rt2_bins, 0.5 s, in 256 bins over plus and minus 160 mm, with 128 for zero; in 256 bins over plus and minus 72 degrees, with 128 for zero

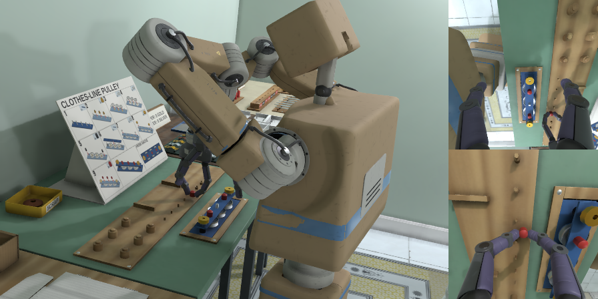R 384 -52 30, 0 0 -100, -98 -19 0, 11, tips 0 -14 146, 0 14 147. L 230 138 151, 0 0 -100, 98 20 0, 126, tips 0 75 146, 0 -74 147. Base. Camera -325 1147 635, 44 -84 -32, -87 -49 9

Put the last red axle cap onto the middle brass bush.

0 108 136 154 127 128 128 255 128 127 129 128 130 129 128 128 128 128 128 128 0 128 128 128 128 128 128 128 128 128
